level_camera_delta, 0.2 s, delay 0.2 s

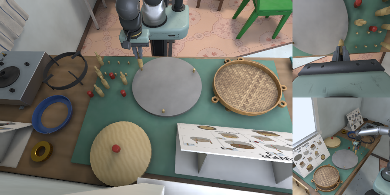R -93 531 488, 0 100 0, -99 0 11, 9. Camera 668, -10 88 46, 99 11 0

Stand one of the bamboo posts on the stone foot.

R499521500500500500491
